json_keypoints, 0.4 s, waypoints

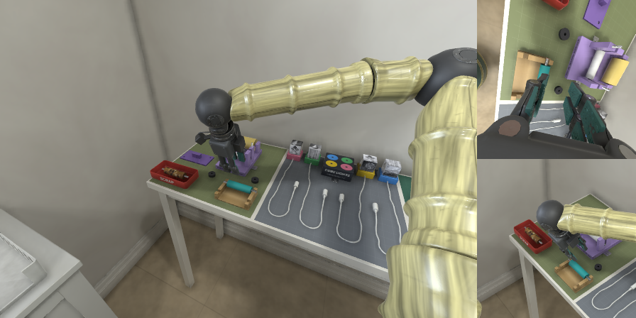R 622 -253 121, 27 -31 -91, 58 -70 41, 39. Base. Head -25 34. Camera 130 -38 497, 75 -35 -56, -42 -91 0
{"arm": {"points": [589.5, -215.6, 230.4, 604.5, -232.5, 108.9, 638.8, -274.1, 133.3]}, "base": [0.0, 0.0, 0.000], "head": [-0.438, 0.593]}

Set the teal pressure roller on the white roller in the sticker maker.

{"arm": {"points": [574.7, -220.9, 182.0, 582.9, -230.9, 58.7, 619.7, -276.0, 80.5]}, "head": [-0.436, 0.594]}
